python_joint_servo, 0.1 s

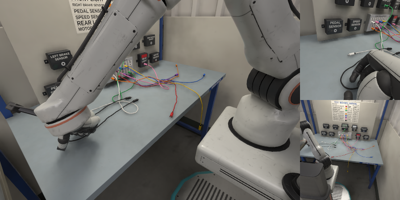R joints -53 35 102 -78 57 144, 575 408 23, 34 27 -90, 62 -78 0, 13, tips 24 42 155, 24 91 157, 9 62 105, -14 57 94, -30 56 85. Torso joints 488. Base. Camera 85 503 422, 57 -64 -52, -76 -65 -2
arm.servo_j([-0.918, 0.610, 1.789, -1.362, 0.997, 2.514])
arm.gripper.move(0.013)
arm.move_thumb(0.024, 0.042, 0.155)
arm.move_index(0.024, 0.091, 0.157)
arm.move_middle(0.009, 0.062, 0.105)
arm.move_ring(-0.014, 0.057, 0.094)
arm.move_little(-0.030, 0.056, 0.085)
torso.move(0.488)
base.move(0.000, 0.000, 0.000)

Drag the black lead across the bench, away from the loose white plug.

arm.servo_j([-0.915, 0.609, 1.790, -1.363, 0.995, 2.513])
arm.move_little(-0.030, 0.055, 0.084)
